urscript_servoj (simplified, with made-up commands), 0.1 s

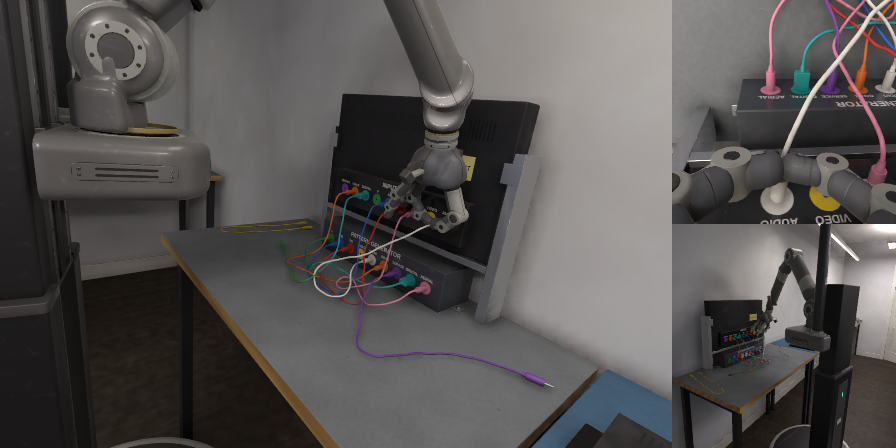R joints 10 31 -3 113 21 33 -147, 612 -61 192, 24 16 -96, -21 97 11, 0, tips 0 -12 159, 30 101 173, 0 7 161, -30 110 169. Torso joints 851. Base. Camera 93 -637 391, 43 85 -28, 90 -42 11
servoj([0.1683, 0.5373, -0.0540, 1.9643, 0.3707, 0.5720, -2.5709])
rq_move(255)
set_thumb([0.000, -0.012, 0.159])
set_index([0.030, 0.101, 0.173])
set_middle([0.000, 0.007, 0.161])
set_ring([-0.030, 0.110, 0.169])
set_torso([0.851])
set_base([0.000, 0.000, 0.0000])

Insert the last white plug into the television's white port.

servoj([0.1995, 0.5501, -0.0150, 1.9482, 0.4018, 0.5433, -2.6154])
set_thumb([0.000, -0.005, 0.154])
set_index([0.030, 0.109, 0.169])
set_middle([0.000, -0.006, 0.153])
set_ring([-0.030, 0.115, 0.165])
set_base([0.000, 0.000, 0.0003])
